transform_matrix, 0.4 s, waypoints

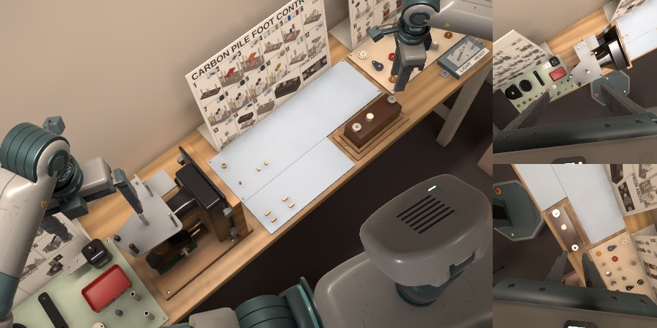R 564 -277 165, -1 0 -100, 96 -29 -1, 36. L 361 450 400, 0 0 -100, 0 -100 0, 128. Base. Camera -54 238 1260, 44 -7 -90, -33 -94 -9
right matrix: 0.292 0.957 -0.005 0.564 0.957 -0.291 0.003 -0.277 0.001 -0.006 -1.000 0.165; gripper: 0.036
left matrix: 1.000 0.001 -0.002 0.361 0.001 -1.000 -0.001 0.450 -0.002 0.001 -1.000 0.400; gripper: 0.128
base: 0.000 0.000 0.000

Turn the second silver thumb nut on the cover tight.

done
